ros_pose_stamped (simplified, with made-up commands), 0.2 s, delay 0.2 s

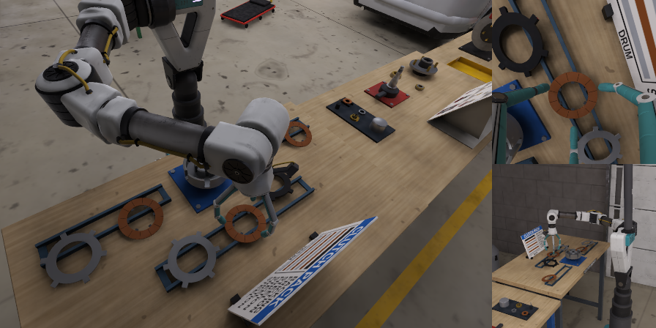R 666 -176 53, 0 0 -100, 60 -80 0, 102, tips 0 -57 200, 50 29 200, -50 29 200. Base. Camera 894 -400 621, -49 43 -76, 59 80 8
pose: {position: {x: 0.6661, y: -0.1762, z: 0.0528}, orientation: {x: 0.949, y: 0.316, z: -0.001, w: 0.001}}
gripper: {position: 0.1018}
thumb: {thumb_x: 0.0000, thumb_y: -0.0570, thumb_z: 0.1997}
index: {index_x: 0.0498, index_y: 0.0286, index_z: 0.1997}
middle: {middle_x: -0.0498, middle_y: 0.0287, middle_z: 0.1998}
base: {forward: 0.0000, left: 0.0000, turn_left: 0.000}

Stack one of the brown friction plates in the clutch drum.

pose: {position: {x: 0.6636, y: -0.1749, z: 0.0296}, orientation: {x: 0.949, y: 0.316, z: 0.002, w: 0.000}}
gripper: {position: 0.1024}
thumb: {thumb_x: 0.0000, thumb_y: -0.0573, thumb_z: 0.1997}
index: {index_x: 0.0501, index_y: 0.0289, index_z: 0.1997}
middle: {middle_x: -0.0500, middle_y: 0.0289, middle_z: 0.1998}
base: {forward: 0.0000, left: 0.0001, turn_left: 0.000}
